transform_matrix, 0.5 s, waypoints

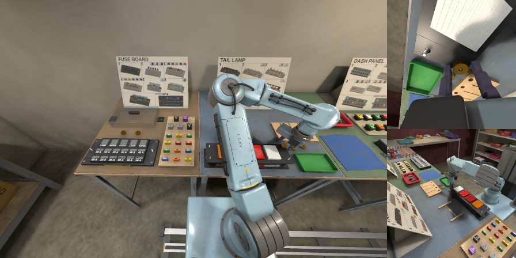R 352 -229 73, 1 0 -100, 76 65 1, 35. Base. Camera 18 186 575, 66 1 -76, 2 -100 0
matrix: -0.649 0.761 0.006 0.352 0.761 0.649 0.002 -0.229 -0.002 0.006 -1.000 0.073; gripper: 0.035
base: 0.000 0.000 0.000

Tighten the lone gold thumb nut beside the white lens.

matrix: -0.967 -0.255 0.000 0.369 -0.255 0.967 0.006 -0.233 -0.002 0.006 -1.000 0.073
